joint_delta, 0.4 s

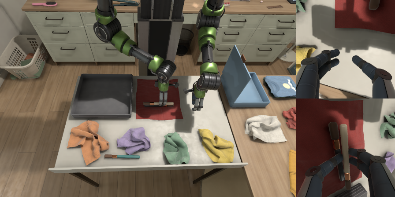R joints -57 -14 95 13 -89 56, 264 12 52, 42 0 -91, 91 -1 42, 10, tips 0 -13 145, 12 14 147, -12 14 147. L joints -7 -21 103 3 -109 7, 298 192 67, 23 0 -97, -97 0 -23, 27, tips 0 23 145, 12 -21 147, -12 -21 147. Torso joints 807. Base. Camera 780 -110 868, -55 4 -83, 3 100 3

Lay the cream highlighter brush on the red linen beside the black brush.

R430487490488555563490t500514494i500491496m500488496 L500500500500500500501t500500500i500500500m500500500 B500500500
